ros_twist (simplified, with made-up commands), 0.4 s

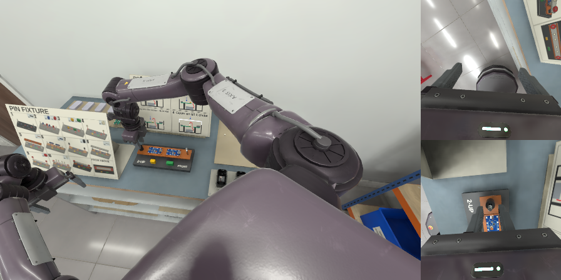R 637 -184 91, 10 7 -99, 55 -84 0, 29. L 622 129 106, 0 0 -100, 0 -100 0, 110. Base. Head -49 52. Camera 107 -57 679, 40 -47 -79, -76 -65 0

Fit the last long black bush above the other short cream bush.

right_twist: {linear: {x: -0.122, y: -0.143, z: 0.072}, angular: {x: -0.02, y: 0.01, z: -0.18}}
right_gripper: {position: 0.032}
left_twist: {linear: {x: -0.001, y: -0.001, z: 0.001}, angular: {x: 0.00, y: 0.00, z: 0.00}}
left_gripper: {position: 0.110}
cmd_vel: {linear: {x: 0.000, y: 0.000}, angular: {z: 0.000}}
head: {pan: 0.00, tilt: 0.00}
